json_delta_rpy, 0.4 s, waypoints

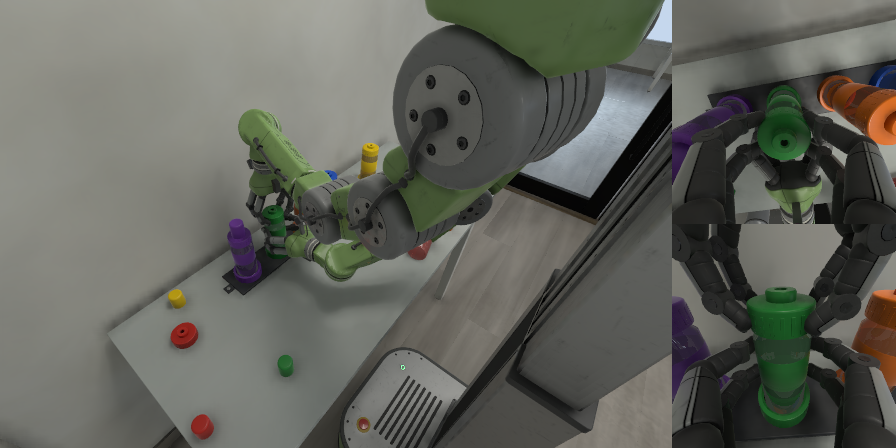R 567 51 847, 98 -4 -21, -4 -100 1, 49, tips 19 -34 146, 18 32 145, -18 32 145, -18 -34 147. L 571 52 904, 0 0 -100, -20 -98 0, 39, tips 20 27 145, 18 -28 145, -18 -27 145, -18 27 145. Base. Camera 16 468 1507, 45 -57 -69, -77 -64 2

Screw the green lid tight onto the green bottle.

{"right": {"position": {"x": -0.2, "y": -0.4, "z": 0.2}, "rotation": {"roll": 0.1, "pitch": -0.2, "yaw": 0.8}, "grip": 0.29, "thumb": {"thumb_x": 0.0, "thumb_y": 1.9, "thumb_z": -0.5}, "index": {"index_x": 0.0, "index_y": -2.5, "index_z": -0.5}, "middle": {"middle_x": 0.0, "middle_y": -2.5, "middle_z": -0.5}, "ring": {"ring_x": 0.0, "ring_y": 2.9, "ring_z": -0.5}}, "left": {"position": {"x": 0.1, "y": 0.1, "z": 0.3}, "rotation": {"roll": 0.0, "pitch": 0.0, "yaw": -0.9}, "grip": 0.21, "thumb": {"thumb_x": 0.1, "thumb_y": -1.4, "thumb_z": -0.5}, "index": {"index_x": 0.0, "index_y": 2.4, "index_z": -0.5}, "middle": {"middle_x": 0.0, "middle_y": 2.5, "middle_z": -0.5}, "ring": {"ring_x": 0.0, "ring_y": -2.4, "ring_z": -0.5}}, "base": {"forward": -0.1, "left": 0.3, "turn_left": 0.0}}
